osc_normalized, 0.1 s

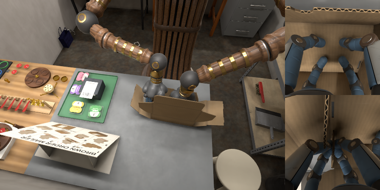R 671 -84 50, 39 -1 -92, 68 68 28, 1, tips 0 -9 179, 12 2 179, 1 12 179, -11 0 177. L 638 66 21, 0 0 -100, -71 71 0, 50, tips 0 35 179, 35 -1 179, -2 -35 179, -36 0 179. Base. Camera 1058 -45 862, -49 -12 -86, -18 98 -4

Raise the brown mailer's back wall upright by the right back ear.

[0.003, 0.001, -0.002, 0.000, 0.000, 0.000, 1.00, 0.000, 0.000, 0.000, 0.000, 0.000, 0.000, 0.000, 0.000, 0.000, 0.000, 0.000, 0.000, -0.015, 0.003, 0.123, -0.031, -0.006, -0.014, 0.19, 0.000, 0.024, 0.000, 0.026, -0.002, 0.000, 0.007, -0.027, 0.000, -0.025, 0.005, 0.000, 0.000, 0.000, 0.000]
